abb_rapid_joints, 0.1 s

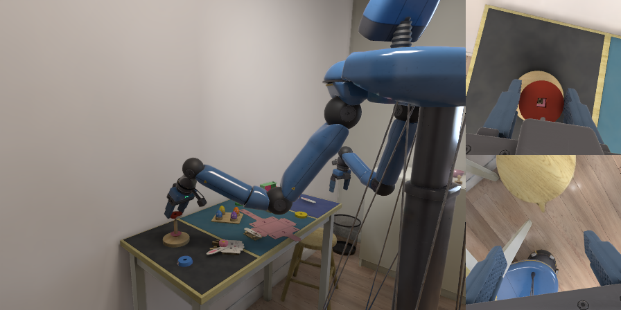R joints 21 10 105 1 -106 170, 488 -365 32, 14 -3 -99, -18 -98 1, 94. L joints 54 27 90 18 -91 -33, 485 648 121, 49 15 -86, 28 -96 -1, 53. Torso joints 646. Base. Camera -504 1023 554, 82 -54 -20, -55 -84 0
T_ROB_R: MoveAbsJ [20.7,9.7,104.5,1.2,-106.0,169.8], vmax, fine, tool0;
T_ROB_R: g_MoveTo 94.0;
T_ROB_L: MoveAbsJ [53.5,26.9,90.2,18.0,-91.4,-33.0], vmax, fine, tool0;
T_ROB_L: g_MoveTo 53.0;
Set_torso [645.7];
Set_base [0.0,0.0,0.0];

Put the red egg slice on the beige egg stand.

T_ROB_L: MoveAbsJ [52.8,25.8,90.9,15.7,-89.2,-29.1], vmax, fine, tool0;
T_ROB_L: g_MoveTo 49.1;
Set_base [0.0,-0.1,0.0];
